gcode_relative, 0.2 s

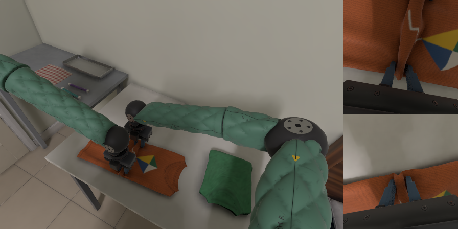R 699 136 16, 0 0 -100, 0 -100 0, 26. L 558 135 16, 0 0 -100, 0 -100 0, 26. Base. Camera 287 -124 711, 67 20 -71, 37 -93 9

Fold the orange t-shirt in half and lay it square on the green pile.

T1 G91 G1 X0.0 Y-3.2 Z0.0 A0.1 B0.0 C0.0 S23.1
T2 G91 G1 X0.2 Y-2.5 Z0.4 A0.0 B0.0 C0.0 S23.0
